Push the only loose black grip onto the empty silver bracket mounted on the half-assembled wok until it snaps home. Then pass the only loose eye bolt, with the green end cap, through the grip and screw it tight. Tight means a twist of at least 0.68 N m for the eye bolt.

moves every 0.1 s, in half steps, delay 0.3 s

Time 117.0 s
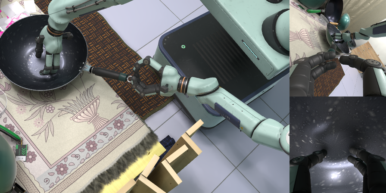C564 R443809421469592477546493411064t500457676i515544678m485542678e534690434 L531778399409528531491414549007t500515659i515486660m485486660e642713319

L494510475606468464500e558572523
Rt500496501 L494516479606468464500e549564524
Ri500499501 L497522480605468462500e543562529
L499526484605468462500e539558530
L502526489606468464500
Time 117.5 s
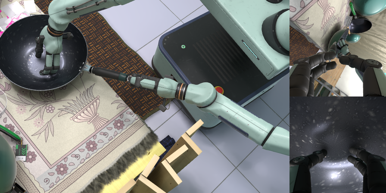C564 R443809421468592477546494411064t500456677i515544678m485542678e534690434 L529778392409528531460423451007t500515659i515486660m485486660e661733322

Ri500498501 L503528495606468464500
L502528502603468463500
L495524507580476471500
L485520509544486483500
L477516510517496493500
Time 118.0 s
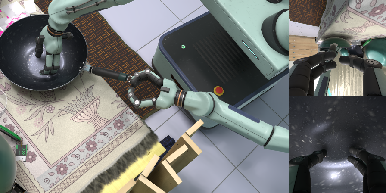C564 R443809421468592477546493411064t500456677i515543678m485542678e534690434 L529784389409527532472516405007t500515659i515486660m485486660e672749331

L473512510
L475508508496500501500
L481506505490502502500
Rt500498500i500499500 L482500501467510509500
L482492499433520523500m500498503
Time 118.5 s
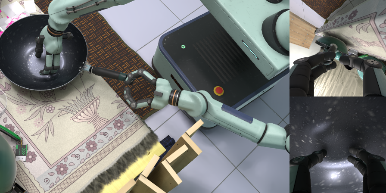C564 R443809421468592477546493411064t500456677i515543678m485542678e534690434 L525788392409527532483547413007t500515659i515486660m485486659e670755336

L484486501408526531500i500500501m500497504
R511538502t500500501 L487482504394530536500m500496505
L487480510390532536500
Rt500501501i500501502 L490482516390532536500m500495505
Rt500502501i500502502 L493484519391532538500i500499501m500494506
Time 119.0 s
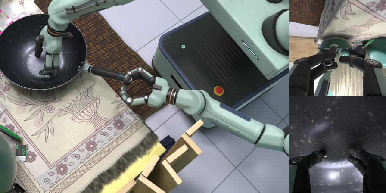C564 R443809421468592477545494411066t500454676i515541677m485542678e534691434 L522785391409527532465494406006t500515659i515486659m485489657e665751333

R513538504t500503500i500500501m500498500 L496488525391532538500m500493506
Rt500506499i500498500m500496499 L498494527391532538500m500492507
Rt500508499i500497500m500495499 L501498528391532538500m500491507e436428480
L503504528391534538500i500498501m500490507
R512536502t500506500i500498501m500499500 L503510528391534538500
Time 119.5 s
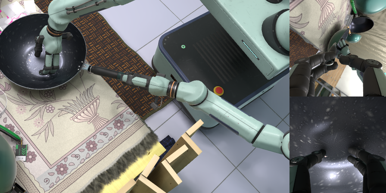C564 R443809421468592477546494411065t500453676i515540677m485541678e534691434 L522779396409528532463412470005t500515659i515487660m485490658e655737325

Rt500504500i500499501m500501500 L504516526393532538500m500489507
Rt500503501i500500502m500502501 L504522524393532538500m500488507e411426513
Rt500502501m500503501 L505526517390534536500i500496502m500488507e409430523
Ri500502502 L502528512390534536500m500488506e414442530
Rt500501500i500502501m500502500 L501530508393534538500m500489506e417450536
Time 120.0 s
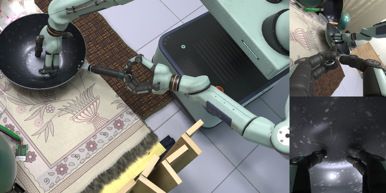C564 R443810421468592477545494411061t500456676i515539676m485538677e534691434 L524780402409527531500425566005t500515659i515488659m485489659e638717322

Ri500503501 L500532502393534538500e418458544
L499534496392532536500e423462547
Rt500501501m500501500 L496534490392532536500m500492505e429466548
L493532485392534536500m500494505e431466552
Rt500502501 L491530481392534536500i500502500m500496504e434472555
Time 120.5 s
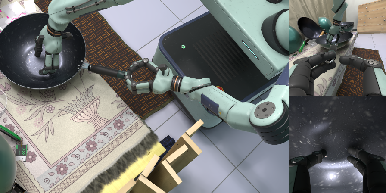C564 R443810421468592477546494411063t500455676i515539676m485541678e534691434 L527786404409527531537519591009t500515659i515484661m485483661e616701329

Rt500503501i500501502m500499500 L487526480392532536500m500498503e435470559
Rt500504500 L484522478392532534500i500505499m500500503
Ri500500501 L482514477392532534500i500507499m500501502
Ri500501501 L482506477392534536500i500507498m500503502
L480500479392534536500i500507497m500503501
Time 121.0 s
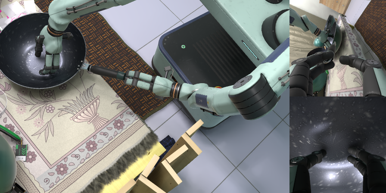C564 R443810422468592478545494411064t500454676i515539676m485541678e534691434 L527791399409527531533592518013t500516659i515481662m485480662e600692342

L481494481390532534500i500507497m500504501e448468577
L481490485390532534500m500505501e450468581
Rt500503501 L482488491390532536500i500505497m500505500e455474582
L485494494417522528500m500505501e466484566
L489502498460510513500m500504500
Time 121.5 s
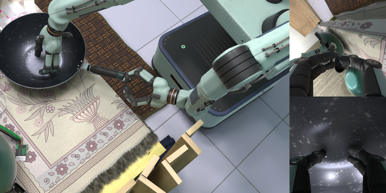C564 R443810422468592477545494411064t500454676i515539676m485541678e534691434 L524789393409527532494567426009t500516659i515486661m485482662e587684358

Li500501499
Li500499500
Rt500505500 L496510501498498498500
L494512501513494492500i500498501
L490514502536490484500i500498501
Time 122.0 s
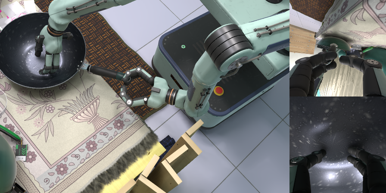C564 R443810422468592478545495411064t500454676i515539676m485541678e535691434 L522786392409527533474526407005t500515659i515490658m485486660e580679370

L488514502536490486500i500497501
L484512503519496493500i500498501
L484504503485506505500
L484496503446516517500i500498501m500499503
L484490503423522527500e469486570
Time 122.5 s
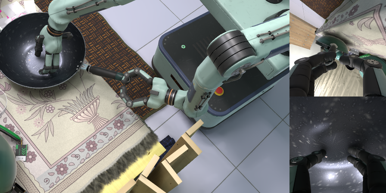C564 R443810422468592478545494411064t500454676i515539676m485541678e534691434 L522787392410527533482546413005t500515659i515487659m485488659e582680366

L485486505416524530500m500497504
L487490504435518525500i500497502m500496504
L488496504467508511500
Li500496502m500495505
Rt500504501 Lm500494505
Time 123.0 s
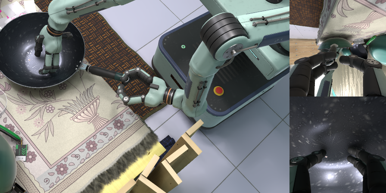C564 R443810422468592478545494411064t500454676i515539676m485541678e534691434 L520784392410528534463492407005t500515659i515488659m485489658e578677377

L492504503498500502500i500496502
Lm500494505
Rt500505500 L492504503m500494505
Rt500506500m500499500 L492504501504500497500
Rt500507500i500501502 L489504496509500494500
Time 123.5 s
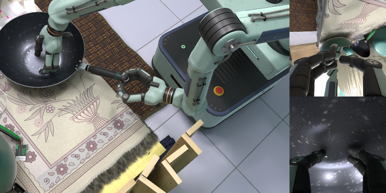C564 R443810422468592478546495411064t500453676i515538676m485541678e534691434 L520784392410527533462484409007t500515659i515486660m485487659e577677380

Rm500498500 L489502496496504501500
Rm500499500 L488496500471510511500
Rt500506500 L489494506456514517500i500500501
Rt500504500i500503502m500501500 L491492508454514518500
L491496508466508514500i500501500m500496503
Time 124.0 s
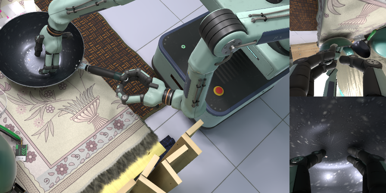C564 R443810422468592478546494411063t500453676i515538676m485540678e534691434 L519783391410528535460483410009t500515659i515484661m485485661e577677379

Rt500503500m500502500 L493502505483504507500
Ri500504502 Li500501500
Li500502500
Rt500505500 Li500502499m500495502
Rt500508500i500501501m500498500 Li500502499
